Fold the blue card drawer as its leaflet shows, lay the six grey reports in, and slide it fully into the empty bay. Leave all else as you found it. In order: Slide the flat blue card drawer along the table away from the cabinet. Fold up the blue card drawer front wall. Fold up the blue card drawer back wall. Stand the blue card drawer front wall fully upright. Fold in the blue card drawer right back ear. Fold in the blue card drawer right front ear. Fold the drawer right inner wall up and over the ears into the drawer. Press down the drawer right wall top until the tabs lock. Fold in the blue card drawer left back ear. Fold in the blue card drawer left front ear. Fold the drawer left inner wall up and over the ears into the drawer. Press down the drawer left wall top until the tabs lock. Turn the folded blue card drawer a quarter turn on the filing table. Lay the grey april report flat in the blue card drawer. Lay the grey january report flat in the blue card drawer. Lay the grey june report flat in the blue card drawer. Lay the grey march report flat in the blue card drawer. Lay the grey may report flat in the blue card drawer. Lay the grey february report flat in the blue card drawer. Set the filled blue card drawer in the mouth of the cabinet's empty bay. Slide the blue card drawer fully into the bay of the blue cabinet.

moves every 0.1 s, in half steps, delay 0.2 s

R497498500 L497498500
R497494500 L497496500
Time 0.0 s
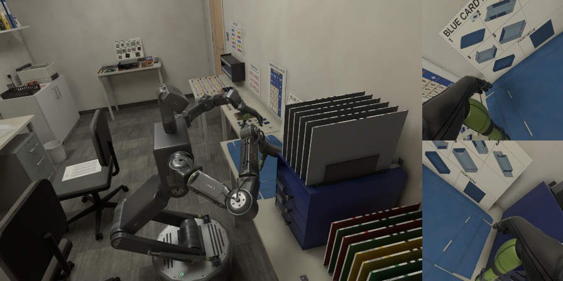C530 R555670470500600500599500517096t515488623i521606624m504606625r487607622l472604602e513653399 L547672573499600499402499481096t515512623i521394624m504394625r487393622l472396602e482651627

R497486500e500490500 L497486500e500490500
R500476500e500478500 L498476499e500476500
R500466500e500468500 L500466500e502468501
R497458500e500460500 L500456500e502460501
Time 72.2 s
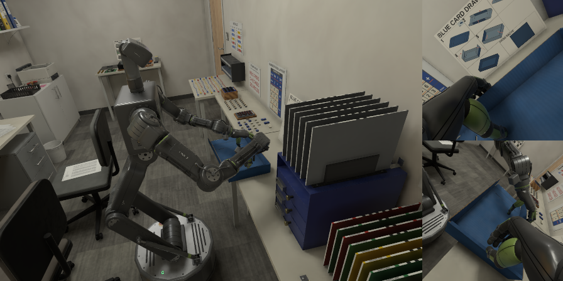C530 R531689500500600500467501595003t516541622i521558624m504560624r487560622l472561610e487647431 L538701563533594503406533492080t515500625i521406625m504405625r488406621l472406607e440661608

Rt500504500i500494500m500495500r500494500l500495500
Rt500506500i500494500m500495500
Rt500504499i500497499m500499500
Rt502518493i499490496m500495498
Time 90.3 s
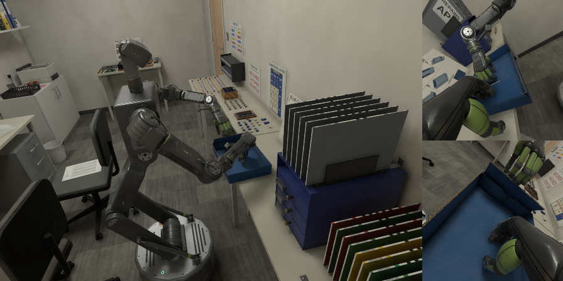C530 R526704532501600498485502599032t514522623i520565623m504573624r487580621l473582610e486656452 L502685580508599486454516588056t515486624i521418625m504413625r488414622l472412609e423631639

Rt501499501i501509501m500504501 L516524482502512501500t499514502i500493501m500500501r500502500l500502500
Rt501499501 L517528485502512501500t500505500i500493500
R494524495t501499501i500507501 L517530488503510500500t500501500i500493500
R495524494i500505501 L512520491503506500500i500494500
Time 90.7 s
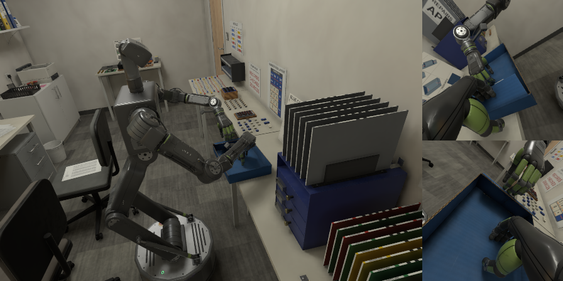C530 R526704533501600499485501599041t514517624i520571624m504577624r487580621l473582610e486656453 L506689576505599486462515591052t515487624i521423625m504418625r488416622l473415609e430636635

Rt501499501 L504508498i500499500m499498501
Li500502500
Lm499497501
Rt501498500m500501500 L503504500
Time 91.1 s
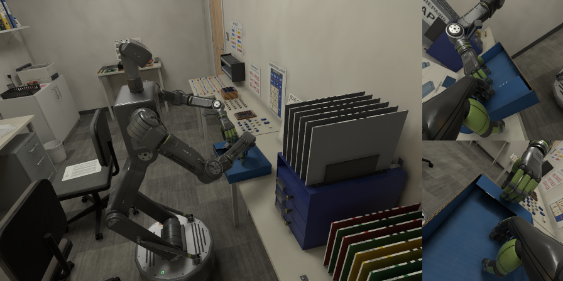C530 R526704533501600500485501599044t514517624i521575625m504578625r487580621l473582610e486656453 L508693574505599487467514593055t515488624i521416625m504420625r488417622l472416609e433639632

L509510492500504500500
L516516482497508500500
Ri500505501 L515520487497508500500
L511524499500508500500t500496500i500504500m500503500r500504500l500504500
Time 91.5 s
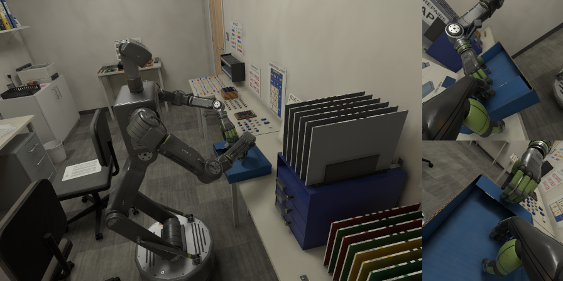C530 R526704533501600500485500599045t514516624i521575625m504578625r487580621l473582610e486656453 L509694573505599486468515594055t515488624i521418625m504418625r488417622l472416609e434640631

L510524503503508500500t500491499m500503499
R495526494 L509520502504510501500t501490499i500504500r500506500l500505500
L510518503509510502500i500504500m500503500r500505500l500504500
L509518507513508503500t500496500i500504500m500503500r500505500l500505500
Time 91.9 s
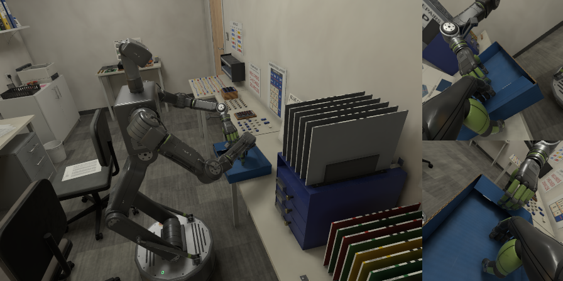C530 R526704533501600500485500599045t514516623i521575625m504579625r487580621l473582610e486656453 L512699572504599485474515595050t515485624i521420625m504419625r488420622l472419609e438643628

L509514505515508504500i500505500m500503500r500504500l500504500
L509510502518508503500t500498500m500503500r500504500l500503500e529488492
L508508503520506503500t500497500i499505500m500503500l500503500
L504506505518504503500m500503500r500503500
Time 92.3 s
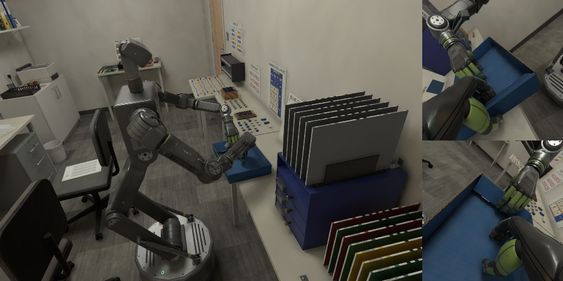C530 R526704533501600500485500599046t514516623i521575625m504579625r487580621l473582610e486656453 L513702573501600493481507598040t515478624i521423625m504422625r488426622l472424609e443643625

L502504504512502501500t500497500i500505500m500503500l500503500
Lt499505501i500502500m500501501r500497500l500497500
hold
hold
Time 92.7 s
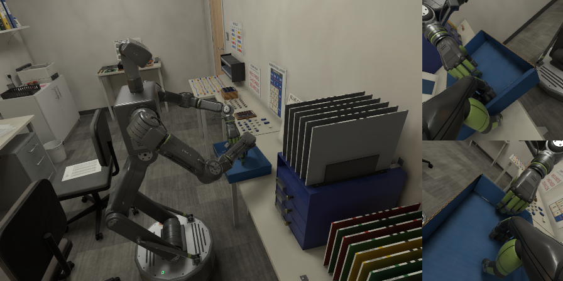C530 R526704533501600500485500599046t514516623i521575625m504579625r487580621l473582610e486656453 L514703574499600505485495599034t516475624i521425625m504425625r488429622l472427609e447641624

L498500499t500495500i500501500r500505500l500505500
L497500498t500494500r500505500l500505500
Lt500494500i500501500r500505500l500505500
L498502499t500495500r500505500l500505500
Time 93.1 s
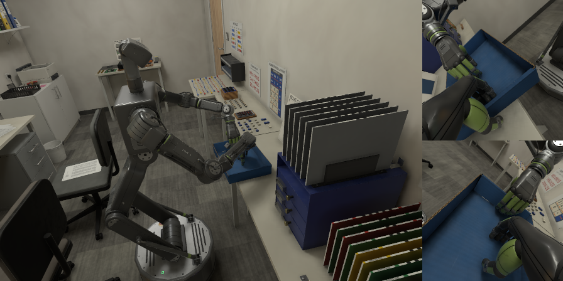C530 R526704533501600500485500599046t514516623i521575625m504579625r487580621l473582610e486656453 L514703574500600505485495599039t515479625i521425625m504425626r488427622l472425609e447641624

Lt500495500r500501500l500505500
Ll500505500
Lt501494498i500504499m500503499l500497500
Lt502480493i500512498m500507498r500503499
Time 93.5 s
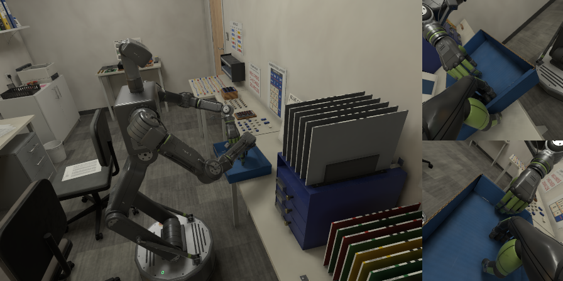C530 R526704533501600500485500599046t514516623i521575625m504579625r487580621l473582610e486656453 L514704574500600505485495599032t515472625i521425626m504425626r488431622l472432609e447641624

Lt504468486i499519496m501510497r500506498
L500498497t504465484i499520495m501510497
Lt504467484i499517495m500508498r500504499l500502500
R495526491 Li500518495
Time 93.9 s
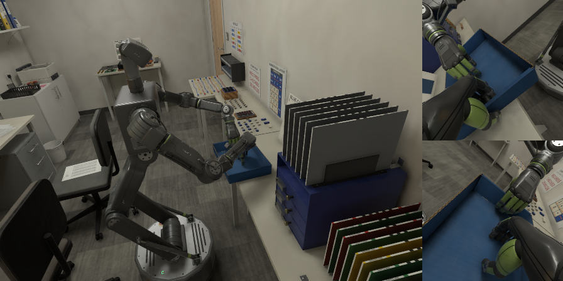C530 R526704533501600500484500599046t514516623i521574625m504579625r487580621l473582610e486656453 L514704575499600506484494599019t515466623i521431625m504431624r488433621l472430609e447641624

L500494490500502500500m500507498
hold
L501494493496502499500
L499494494491500498500r500502500
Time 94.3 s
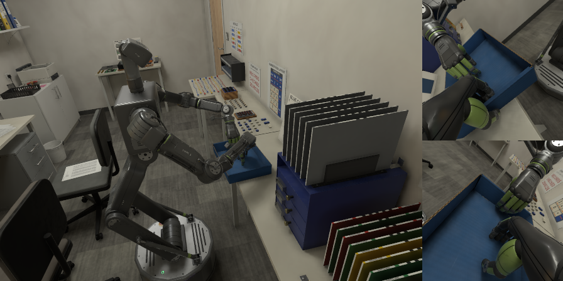C530 R526704533501600500484500599046t514515623i521574625m504579625r487580621l473582610e486656453 L514704575499600506485494599016t515464623i521432625m504433624r488435621l472432609e447641624

L499492494488500499500
L499492494488502499500t504470485r500503500
L501492493491502498500t505469485i499518494m500508498r500503499l501503500
L501490493491500498500r500504499
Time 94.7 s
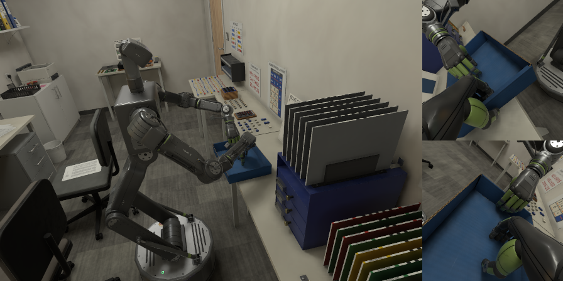C530 R526704533501600500484500599046t514515623i521574625m504579625r487580621l473582610e486656453 L514704576500600501485499599013t515462622i521434625m504435624r488436621l472432609e445641625

L501490493488500499500
L501490493488500499500l500501500
Lt505470485i499516495m500507498r501503500l500502500
hold
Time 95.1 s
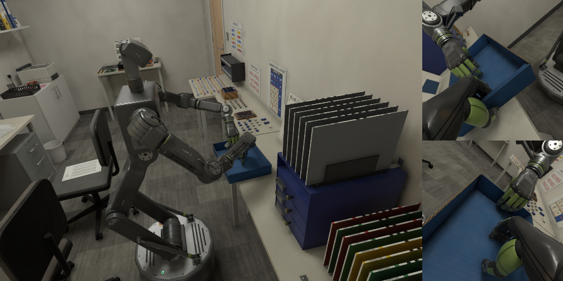C530 R526704533501600500484500599046t514515623i521574625m504579625r487580621l473582610e485656452 L513704576500600495485505599006t515459622i521437624m504438623r487439620l473434609e444642625

Lt505471485l500503500
Lt505470485i499515494m501506498r500502500l500503500
Lt505470484
Lr500503499
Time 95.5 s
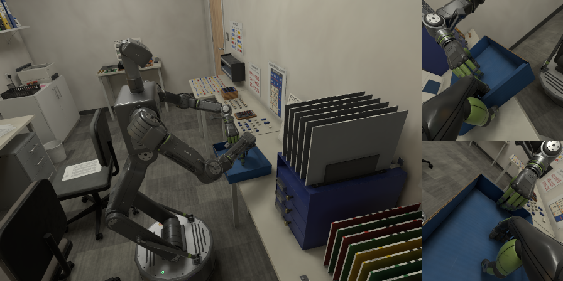C530 R526704533501600500485500599047t514515623i521574625m504579625r487580621l473582610e485656452 L513704577501600492485508599002t515458622i521440624m504441623r488441621l473437609e443642625

Lm500506497
Lr500503499
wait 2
R495514491t501499501m500502500r500501500l500501500 L503498487513502500500t504476488i500512496m500505498
R495500491t501494501i500511501m500506501r500506500l500505500 L502502484526502502500t504480491i500510497m500504499r500502499
R495470494t501488501i500516501m500511501r500510500l500510498 L503506487520500503500t503483493i500508497m500503499
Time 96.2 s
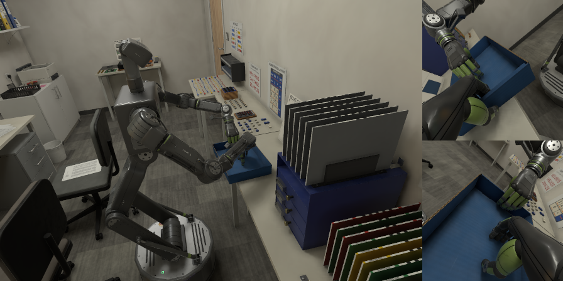C530 R526704533501600500485500599046t514515623i521574625m504579625r487580621l473582610e486656452 L513704577500600494485506599002t515457623i520440624m504441623r488442621l473439609e443642625

R495444496t501487500i500515500m500511500r500511500l501507499 L502510491t503485494i500507498m501502499
R498454499r500507500 L497512498t502486495i500506498r500501500
Rt500496500l500502499 L497512498t501487495m500501499
Rl499502499 Lt501488495i499505498
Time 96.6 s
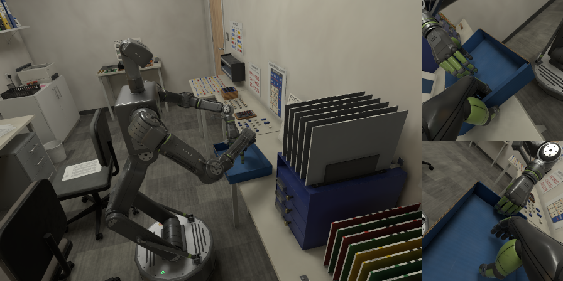C530 R525697532500600500485500599071t515504624i521590626m504590625r487591622l473591608e486655451 L514704575499600505485495599003t516458623i521440624m504441623r488442620l473439609e446641624

Lt501488496
L497510498t501489496i499504499m500501500
Li500504499
R498498499 Lt501492497i500503500
L498504499t500497499i500501500r500501500
L500498500t500501500i500499500m500499500r500499500l500499500
L502488501t500503500i500497500m500497500r500496500l500496500
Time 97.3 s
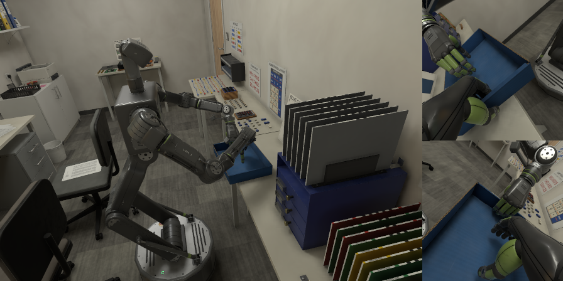C530 R525696532500600500485500599076t515501624i521592625m504592625r487593622l473590609e487654451 L514705575499600505485495599003t516458623i521440624m504440623r488442621l473439609e446641624

L500476500t500503500i500497500m500496500
L496456495494500498500
L495442494490500497500t500499500i500502500m500503500r500501500l500501500
L495442496i500506500m500505500
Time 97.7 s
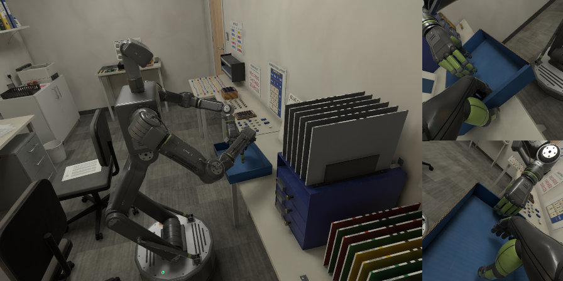C530 R526696532500600500485500599076t515501624i521592625m504592625r487593622l473590609e487654450 L514702576499600505485495599009t515461623i521437624m504437623r488439621l473436609e447640625

L497450498
L497470498i500504499e505484506
Lt500505500i499500500m500499500r500499500l500498500
Lt500507501i500497501m500498501r500498501
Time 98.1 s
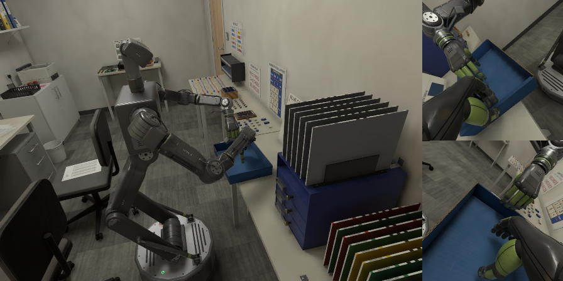C530 R525696532500600500485500599076t515501624i521592625m504592625r487593622l473590609e487654450 L514691575500600500485500599005t515461623i521441624m504441624r488440621l473437609e445637628

L500498497t500499501i500500502m500502502r500503501l500505500
Lt500497501m500502502l500505500
Li500504500m500504501r500505500l500505500
L498498499t500495500i500506500m500505500r500505500l500505500
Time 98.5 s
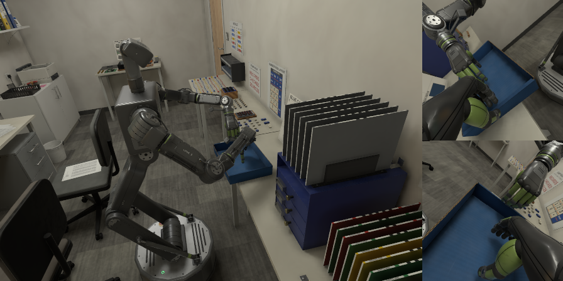C530 R526696532500600500485500599076t515501624i521592625m504592625r487593622l473590609e487654450 L514690575500600500485500599010t515465624i521440625m504440625r488439622l472436609e445636628

Lt500495500i500506500m500506500r500505500l500505500
Li500506500m500506500r500505500l500505500
Lt500494498i500504498m500502499l500504500
Lt501482493i499510496m500505498l500502500
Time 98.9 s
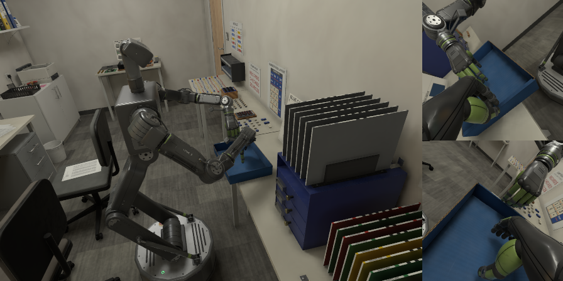C530 R525696532500600500485500599076t515501624i521592625m504592625r487593622l473590609e487654450 L514690575500600500485500599000t515459625i521446626m504446626r488446622l472444609e445636628

L498500499t502480492i499511495m500504497
L498502499t501488496i500508498m500503499
L500502497t501497499i500504499m501500500
L500504497t501499499i500504499
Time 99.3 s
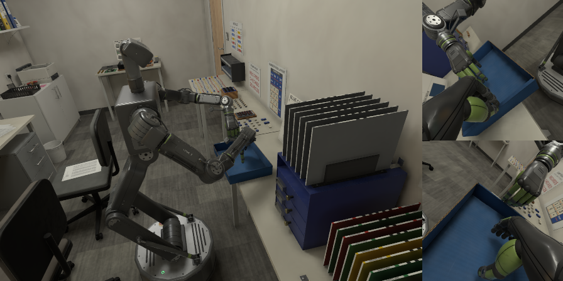C530 R525696532500600500485500599076t515501624i521592625m504592625r487593622l473590609e487654450 L514690575500600500485500599000t514455624i521447626m504449625r488449622l472447609e445636628

L497508498t500499499i500503499
L497506498t500497499i500503499
L497504500500500500500
L497504500
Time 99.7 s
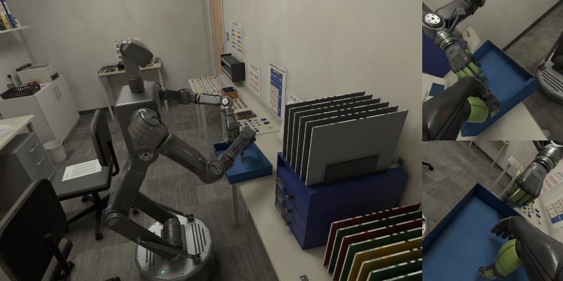C530 R525696532500600500485500599076t515501624i521592625m504592625r487593622l473590609e487654450 L514691575500600500485500599000t515457624i521447626m504450625r488449622l472447609e445636628

hold
Lt500496498
L497508500
L497512500
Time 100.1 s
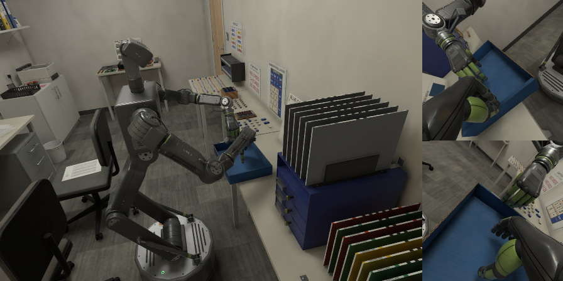C530 R525696532500600500485500599076t515501624i521592625m504592625r487593622l473590609e487654450 L514691575500600500485500599000t515457624i522448626m505450624r488449622l472447609e445636628

L497514500
L497516500
L497518500
L496518502
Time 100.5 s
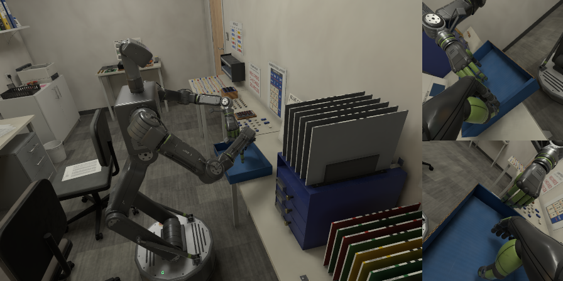C530 R525696532500600500485500599076t515501624i521592625m504592625r487593622l473590609e487654450 L514691574501600499485501599000t515458624i521449626m505451624r488449622l472447609e445636628

Lt501488496i499504498m500500501
Lt503474488i499512494m500504498
Lt505462478i498519490m500507496r500502500l500503500
Lt505464480i498518491m500506497r500504500l500504500
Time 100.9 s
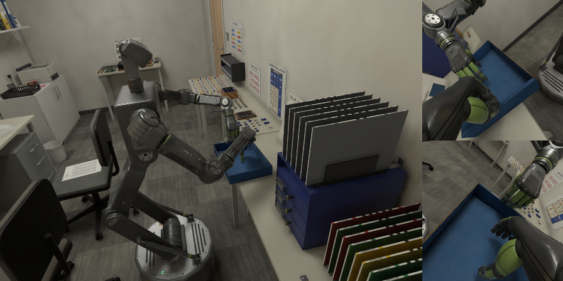C530 R525696532500600500485500599076t515501624i521592625m504592625r487593622l473590609e487654451 L514691574501600499485501599000t515457624i521449625m505452623r488449622l472447609e446637627

Lt505465481i496519491
Lt506468483
R500490497 L497514500t505472485i499518492m501505498
R500456497 L494504498t503485492i498509495m500499499r499495500l499495501
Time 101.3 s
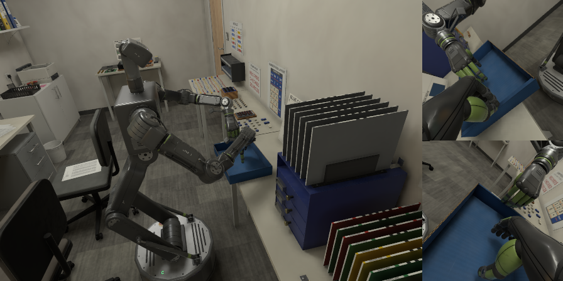C530 R525696532500600500485500599076t515501624i521592625m504592625r487593622l473590609e487654451 L514691575501600499485501599000t514452623i522448626m504451623r488452622l472451609e445637627

R495428491t500507500i500493500m500493500r500493500l500494500 L495492496t501508500i499495499m500488502r500489500l499487501
R483438464500502500500t500512500i500488500m500488500r500488500l500489500 L498488496t501522502i500492498m499482502r499478502l500479501
R468462437t500511500i500488500m500488500r500488500 Lt501523503i500489500m500486502r500484500l501484500
R457480419500502500500t500511500i500488500m500488500r500488500l499490500 Li500489501m500491501r501491499l501492499
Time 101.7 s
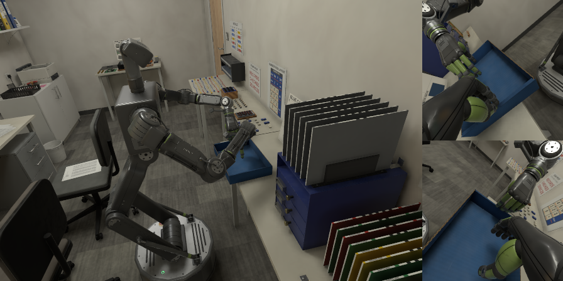C530 R525686531500600500485500599069t515505625i521588625m504589625r487589622l473587610e489652449 L514691575500600500485500599000t514453622i521444625m504445624r487445622l471443610e445636628

R453488410500504500500t500510500i500489500m500489500r500489500l499495500 Lm501497500r501498499l501497499
R453492408t500510500i500495500m500495500r500495500l500495500 L497498498502500501500t500502500
R454492409500502503500t500503500i500496500m500496500r500496500 L498506499504500501500l500499499
R456494410500504503500t500503500 L501530498
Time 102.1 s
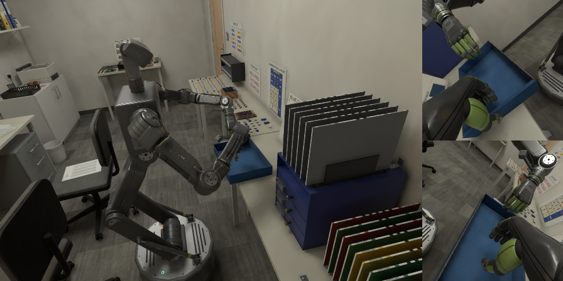C530 R515682513501600500487500599040t515518625i521573626m504573625r487574622l472575609e483652432 L514690574500600500485500599026t515474625i521433626m504433625r488432622l472430610e446636628

R454494409t500503499i500496499m500498500 L500550497504500501500t500497500i500501500r500502500l500502500
R453492410499502502500t500501500i500499500m500499500 L497554498504500501500t500498500i500502500m500502500
R453492410499504502500t500501500 L498546499504500501500t500494500i500506500m500505500r500506500l500505500
R455492412 L498528499503500500500t500495500i500506500r500506500l500505500
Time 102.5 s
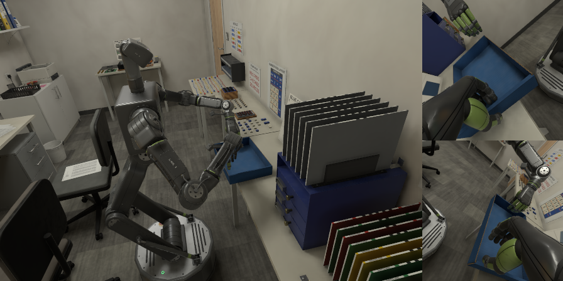C530 R505681493500600500489500599032t515523624i521570625m504571625r487571622l473573609e471649412 L514698574499600504485496599025t515473625i521433626m504433625r488433622l472431609e446638626

R455492412500502500500 L497510500t500495500i500506500m500505500r500506500l500505500
R454492409500504500500 L497502500t500495500i500506500m500505500r500506500l500505500
R457494419 Lt500495500i500506500m500505500r500506500l500505500
R475496453 Lt500495500i500506500m500505500r500506500l500506500
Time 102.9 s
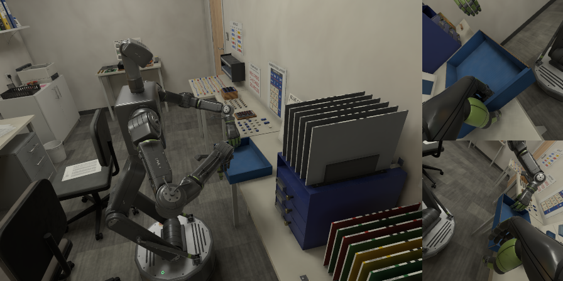C530 R495679473501600500492500600032t515523624i521570626m504571625r487571622l473573609e456636393 L514704574499600505485495599013t515467625i521439626m504438625r488440622l472436609e447641624

R493498487 Lt500499500i500505500m500505500r500506500l500505500
Li500502499m500505500l501506500
Lm500505500r500502499l501505500
Lt500492497i500506498m500500499r500502499l500506500
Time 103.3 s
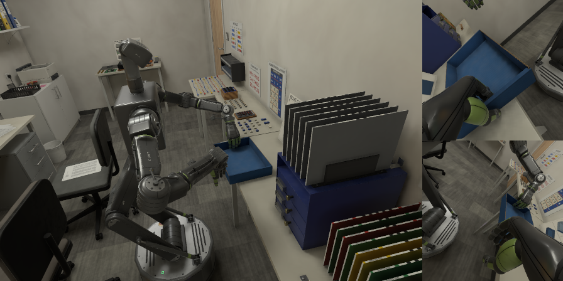C530 R490678465500600500492500600032t515523624i521570626m504571625r487571622l473573609e448620384 L514704574499600505485495599006t515465625i521444627m504444626r488447622l472443609e447641624

Lt501484496i499509498m500501499
Lt502479493i499511497m500502498
Lt502479493i499511496m500504498r500502499
R497498500500502500500 L497498500r500503499
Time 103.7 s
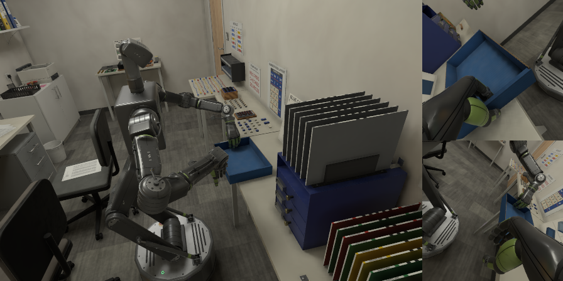C530 R490678465500600500492500600032t515523624i521570626m504571625r487571622l473573609e448620384 L514704574499600505485495599004t515464625i521445626m504445625r487448622l472449609e447641624

L496498502t501481493
Lr501503499
hold
hold
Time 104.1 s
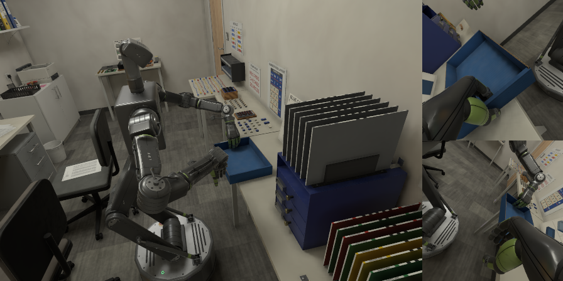C530 R490678465500600500493500600032t515523624i521570626m504571625r487571622l473573609e448619384 L514704574499600505485495599003t515464625i521445626m504446625r487448622l472450609e446641624

R497498500 L485498493500488500500
L469498484500476500500
L463498479501470498500
L463498476501468498500
L465498473500468500500
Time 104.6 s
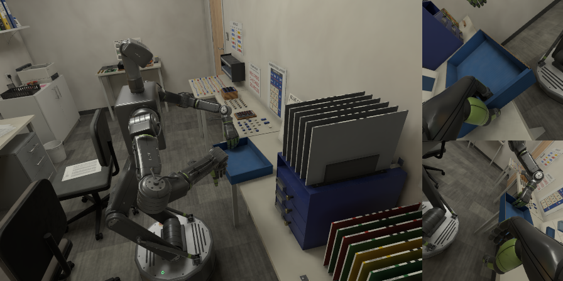C530 R490678465500600500493500600032t515523624i521570626m504571625r487571622l473573609e448619384 L511704572498600505477495597003t515464625i521446626m504446625r488448622l472449610e443641626

L466498471500468500500e475498513
L467498467500466500500e477500510
L467498462498464499500
L466498459498464499500
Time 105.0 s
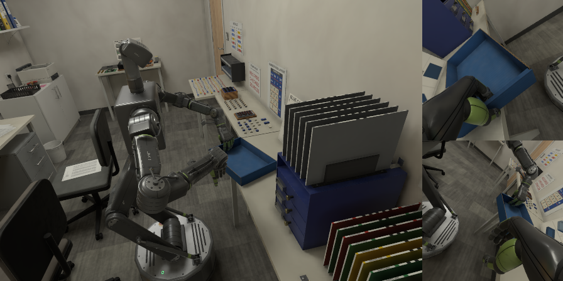C530 R490678465500600500493500600032t515523624i521570626m504571625r487571622l473573609e448619384 L503704567497600505454494589003t515464625i521446626m504446625r488448622l472449610e436641630

L470498457500464500500
L475498453500462500500
L478498453498462499500
L481498450498462499500
